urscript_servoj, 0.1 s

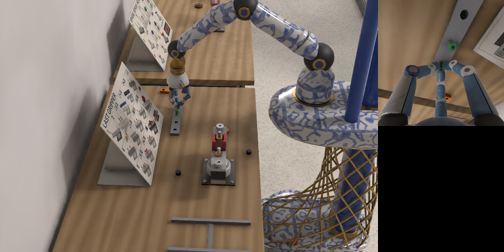R joints 6 50 -1 83 1 46 1, 600 -64 893, 0 -1 -100, 99 -14 1, 7, tips 0 -11 146, 10 6 146, -11 6 146. Torso joints 594. Base. Camera 408 1770 2142, 7 -80 -60, -100 -7 -2
servoj([0.0980, 0.8812, -0.0259, 1.4494, 0.0190, 0.8059, 0.0133])
rq_move(242)
set_thumb([0.000, -0.011, 0.146])
set_index([0.010, 0.006, 0.146])
set_middle([-0.011, 0.006, 0.146])
set_torso([0.594])
set_base([0.000, 0.000, 0.0000])

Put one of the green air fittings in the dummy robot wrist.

servoj([0.0967, 0.8701, -0.0263, 1.4508, 0.0188, 0.8158, 0.0143])
rq_move(233)
set_thumb([0.000, 0.008, 0.134])
set_index([-0.016, -0.009, 0.126])
set_middle([0.014, -0.008, 0.127])
set_base([0.000, 0.000, -0.0001])
